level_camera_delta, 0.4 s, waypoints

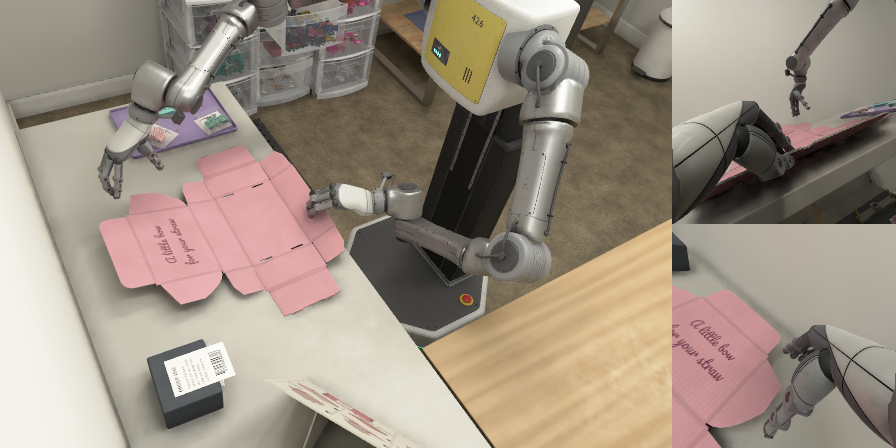R -350 985 957, 11 99 -2, -73 7 -68, 104, tips 9 -10 133, 25 111 135, 6 112 136, -11 113 132. L 61 1055 980, -75 65 10, 65 71 27, 0, tips 17 -41 133, 24 -55 135, 7 -56 134, -12 -56 131. Base. Camera 1095, 8 75 66, 99 -11 0

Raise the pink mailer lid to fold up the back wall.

R499515501t500500500i500501500m500500500r500500499 L500501500501500499501t498470486i498510495m498509496r500505497 B500500500
